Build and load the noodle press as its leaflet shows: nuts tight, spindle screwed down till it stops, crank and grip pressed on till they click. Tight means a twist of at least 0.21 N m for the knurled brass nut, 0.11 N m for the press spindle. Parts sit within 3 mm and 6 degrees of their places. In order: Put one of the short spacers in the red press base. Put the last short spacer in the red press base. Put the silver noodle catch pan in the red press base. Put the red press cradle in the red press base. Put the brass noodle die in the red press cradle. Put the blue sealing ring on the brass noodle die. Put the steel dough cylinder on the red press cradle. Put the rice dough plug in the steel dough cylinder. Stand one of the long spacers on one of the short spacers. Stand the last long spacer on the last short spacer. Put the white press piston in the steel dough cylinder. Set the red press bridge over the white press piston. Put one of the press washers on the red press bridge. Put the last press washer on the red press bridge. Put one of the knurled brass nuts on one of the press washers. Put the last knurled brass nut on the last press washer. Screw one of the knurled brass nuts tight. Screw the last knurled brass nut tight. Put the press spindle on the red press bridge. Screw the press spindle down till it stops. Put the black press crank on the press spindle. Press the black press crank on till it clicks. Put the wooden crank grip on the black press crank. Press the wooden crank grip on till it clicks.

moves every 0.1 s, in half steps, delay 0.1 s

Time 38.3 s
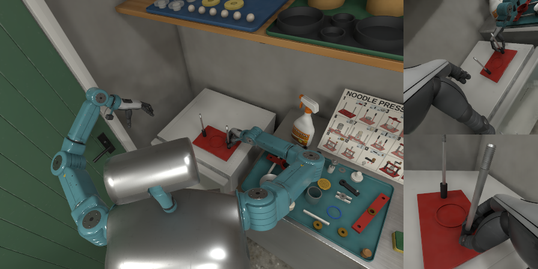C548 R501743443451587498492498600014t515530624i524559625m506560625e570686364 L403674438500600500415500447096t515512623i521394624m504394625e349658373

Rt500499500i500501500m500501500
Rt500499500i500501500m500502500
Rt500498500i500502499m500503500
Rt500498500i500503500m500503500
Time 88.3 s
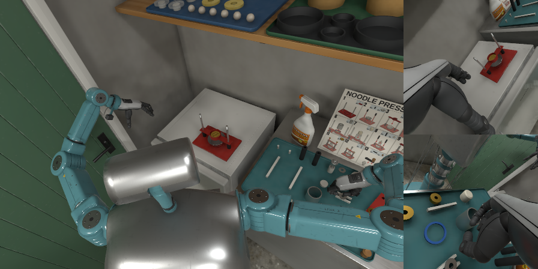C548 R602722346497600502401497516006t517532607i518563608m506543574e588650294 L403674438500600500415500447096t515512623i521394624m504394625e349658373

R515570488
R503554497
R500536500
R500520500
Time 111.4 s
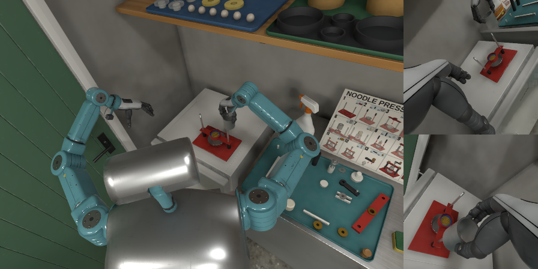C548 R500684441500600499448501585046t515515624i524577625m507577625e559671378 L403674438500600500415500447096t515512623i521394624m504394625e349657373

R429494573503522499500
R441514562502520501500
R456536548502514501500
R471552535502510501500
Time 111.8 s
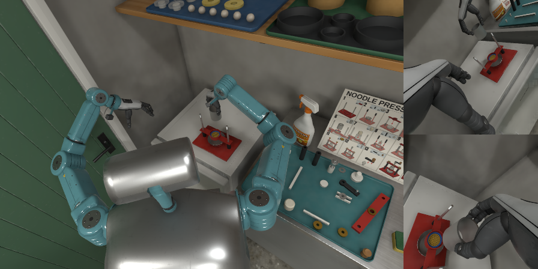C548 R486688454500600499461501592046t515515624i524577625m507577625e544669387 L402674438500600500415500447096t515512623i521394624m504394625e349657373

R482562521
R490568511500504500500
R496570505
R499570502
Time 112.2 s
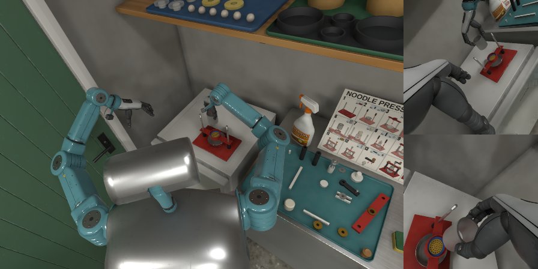C548 R484700457500600499463501593046t515515624i524577625m507577625e542675386 L403674438500600500415500447096t515512623i521394624m504394625e349657373

R503570499
R503566499
R501560498e506524489
R500548500e504516493
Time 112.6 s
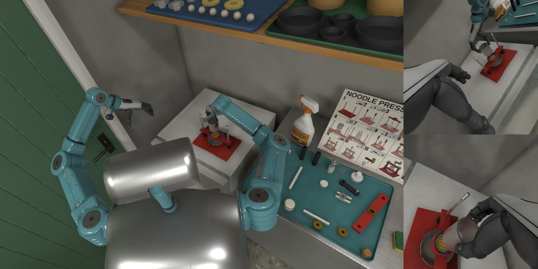C548 R484714457500600499463501593046t515515624i524577625m507577625e543682384 L403674438500600500415500447096t515512623i521394624m504394625e349657373

R500532500
R500518500
hold
hold
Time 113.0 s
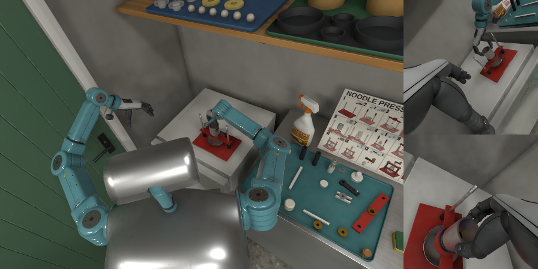C548 R484719457500600499463501593046t515515624i524577625m507577625e543684383 L403674438500600500415500447096t515512623i521394624m504394625e349657373

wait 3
R501500498
R501502498501500503500
R501504498
R500504500
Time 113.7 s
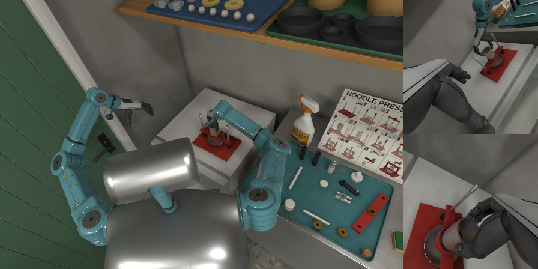C548 R484720457499600500463500593046t515515624i524577625m507577625e544685383 L403674438500600500415500447096t515512623i521394624m504394625e349657373

R500506500
R500508500
R501508498
R501508498
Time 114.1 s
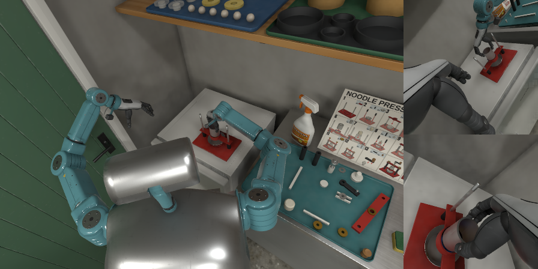C548 R484721457499600500463500593046t515515624i524577625m507577625e544686382 L403674438500600500415500447096t515512623i521394624m504394625e349657373

R500508500
R500506500
hold
R500500500
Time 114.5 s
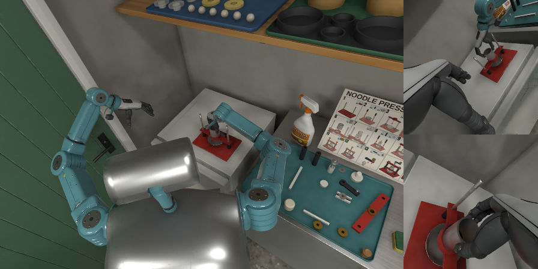C548 R484723457499600500463500593046t515515624i524577625m507577625e544686382 L403674438500600500415500447096t515512623i521394624m504394625e349657373

hold
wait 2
Rt501510499i499495499m500495499
Rt501500500i500499500m500499500
Rt500499500i500501500m500501500
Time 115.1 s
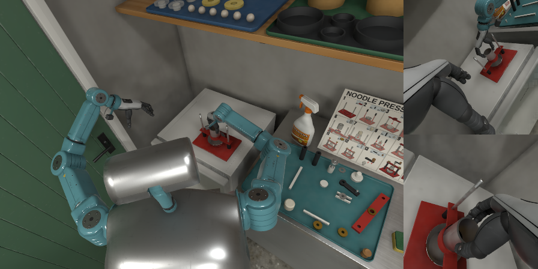C548 R484723457499600500463500593047t516515624i524577625m507577625e544686382 L403674438500600500415500447096t515512623i521394624m504394625e349657373

Rt500499500i500502500m500502500
Rt500499500i500503500m500502500
Rt500498500i500503500m500503500
R500502500t500493500i500507500m500507500
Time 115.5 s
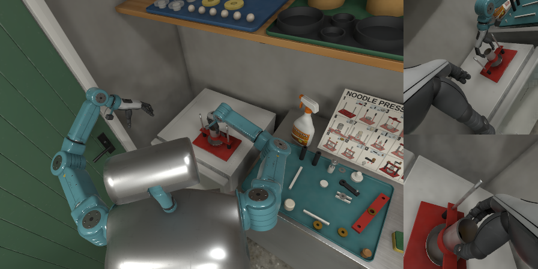C548 R484723457499600500463499593052t516512624i524580625m507579625e544686382 L403674438500600500415500447096t515512623i521394624m504394625e349657373

Rt499495500
hold
hold
R500496500
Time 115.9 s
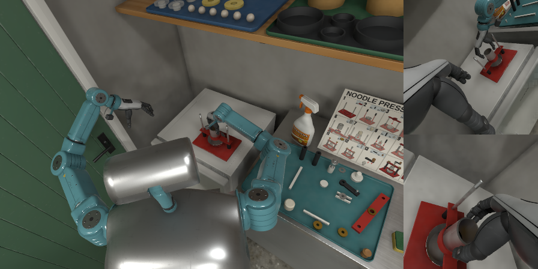C548 R484723457499600500463499593063t515507624i524586625m507586625e544686382 L403674438500600500415500447096t515512623i521394624m504394625e349657373

R500488500
R500472500
R500454500
R501434498
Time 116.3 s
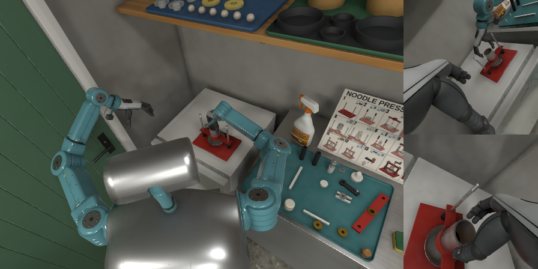C548 R484718457499600500463500593063t515507624i524586625m507586625e544684383 L403674438500600500415500447096t515512623i521394624m504394625e349657373

R501414496500498500500
R513414479500490500500
R533428454500480500500
R549456432500470500500
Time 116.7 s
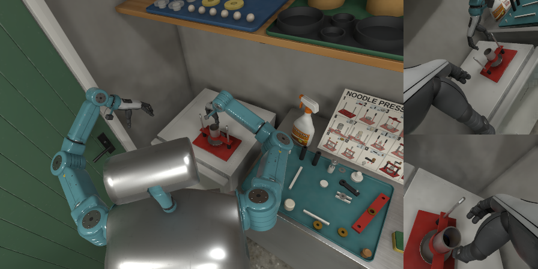C548 R487701452499600501457499590064t515507624i524586625m507586625e548678383 L402674438500600500415500447096t515512623i521394624m504394625e349657373

R555488419498464499500
R557512414498462499500e584506440
R557518412498460499500
R559518412498460499500
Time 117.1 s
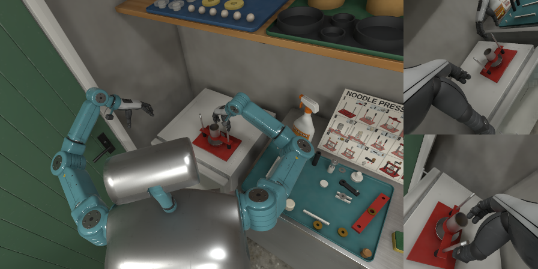C548 R500701432500600501432499573064t515507624i524586625m507586625e565678371 L403674438500600500415500447096t515512623i521394624m504394625e349657373

R559520412497460501500
R559520412497462501500
R559520412498462499500
R559520412498460499500
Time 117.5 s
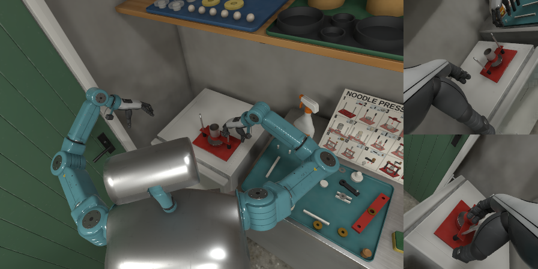C548 R511704417500600501417499555064t515507624i524586625m507586625e579677355 L403674438500600500415500447096t515512623i521394624m504394625e349657373

R557520412498460499500
R559520412498462499500
R559520412498462499500
R559520412497460501500
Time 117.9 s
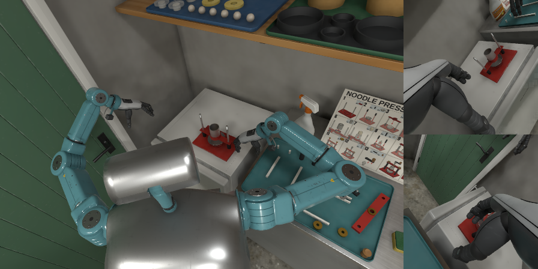C548 R523708398500600500405500530064t515507624i524586625m507586625e588669337 L403674438500600500415500447096t515512623i521394624m504394625e349657373

R559520412497460501500
R559520412500462500500
R559520412500462500500
R559518412498462499500e497434440
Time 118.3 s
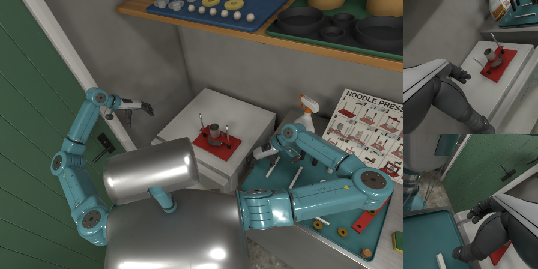C548 R535712380500600501400500502064t515507624i524586625m507586625e591651321 L403674438500600500415500447096t515512623i521394624m504394625e349657373

R559518412498460499500e492448449
R558518416498462499500
R555518419498464499500
R547518429498470499500
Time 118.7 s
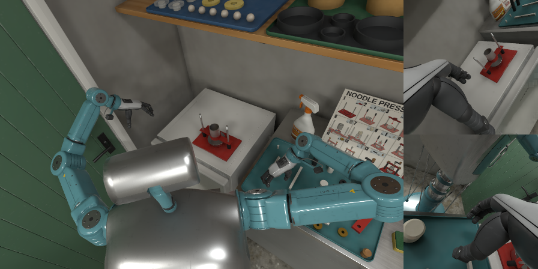C548 R547716363500600501403500475064t515507624i524586625m507586625e589641310 L403674438500600500415500447096t515512623i521394624m504394625e348657372

R538522445500476500500
R525524464500484500500
R513522481498492499500
R504516493
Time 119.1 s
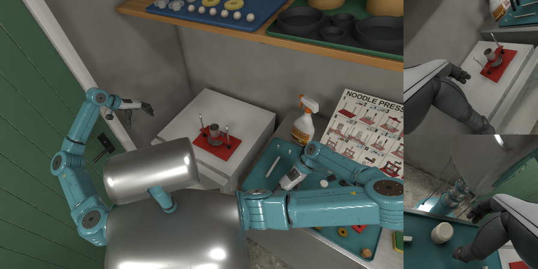C548 R553720354499600500407499463064t515507624i524586625m507586625e588638307 L403674438500600500415500447096t515512623i521394624m504394625e348657372

hold
hold
R500502500
hold
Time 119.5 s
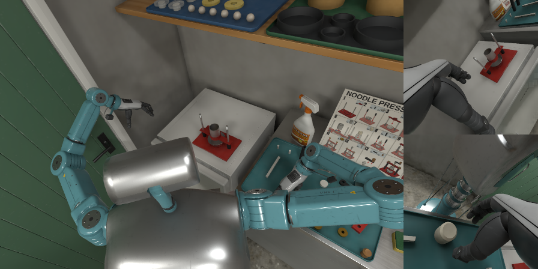C548 R553721354499600500407500463064t515507624i524586625m507586625e588638307 L403674438500600500415500447096t515512623i521394624m504394625e349657373

Rt500504500i499497500m500497500
R501502496i499498500m500498500
R503506492t501510500i499495500m500495499
R506510487501498498500t500502500i500499500m500499500
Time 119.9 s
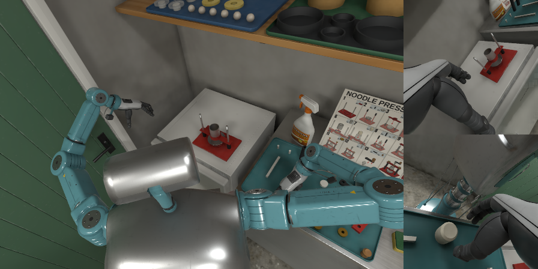C548 R553722353500600500407500463056t515512624i523584625m507583625e588638307 L403674438500600500415500447096t515512623i521394624m504394625e349657373

R508516482t500499500i500499500
R509524480
R506530481
R504530489
